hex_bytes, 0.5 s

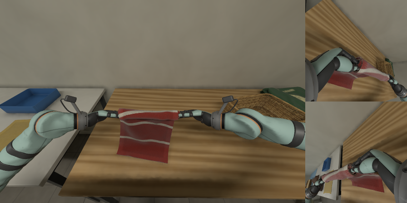R 108 303 283, -100 4 0, 2 58 81, 0, tips 12 37 105, 18 41 105, 3 42 106. L -127 304 281, 100 5 1, 4 -60 -80, 0, tips 10 -41 104, 19 -41 105, 3 -39 104. Base. Head 0 30. Camera 541, 0 64 77, 100 0 0

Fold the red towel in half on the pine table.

7D1AFA80D7C6790660FFA8008008008008008008008008007D951481583879F8A2FFF800800800800800800800800800800800800800800
